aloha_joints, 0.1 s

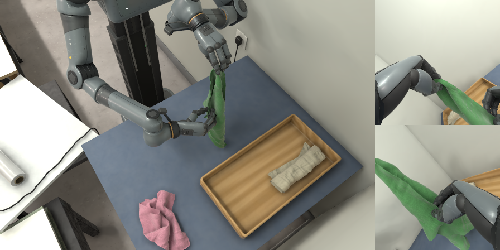R joints 22 25 -22 84 108 -54 6, 561 2 1049, -39 91 -16, 92 40 0, 5, tips 17 37 123, 24 58 124, 6 58 124, -13 52 121. L joints 38 28 -49 127 -15 -93 53, 551 32 1254, 56 10 -82, -83 10 -56, 0, tips 17 -40 124, 24 -52 125, 6 -49 125, -13 -48 121. Torso joints 810. Base. Camera 1009 -362 1938, -43 26 -87, 54 84 -1
[0.665, 0.481, -0.850, 2.223, -0.268, -1.630, 0.926, 0.00, 0.017, -0.040, 0.124, 0.024, -0.052, 0.125, 0.006, -0.049, 0.125, -0.013, -0.048, 0.121, 0.386, 0.444, -0.379, 1.466, 1.893, -0.946, 0.112, 0.05, 0.017, 0.037, 0.123, 0.024, 0.058, 0.124, 0.006, 0.058, 0.124, -0.013, 0.052, 0.121, 0.810, 0.000, 0.000, 0.000]

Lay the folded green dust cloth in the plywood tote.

[0.664, 0.481, -0.850, 2.223, -0.269, -1.630, 0.926, 0.00, 0.021, -0.067, 0.112, 0.023, -0.035, 0.117, 0.006, -0.040, 0.120, -0.013, -0.048, 0.121, 0.386, 0.444, -0.379, 1.466, 1.893, -0.946, 0.112, 0.03, 0.017, 0.040, 0.122, 0.024, 0.056, 0.124, 0.006, 0.057, 0.124, -0.013, 0.053, 0.121, 0.810, 0.000, 0.000, 0.000]
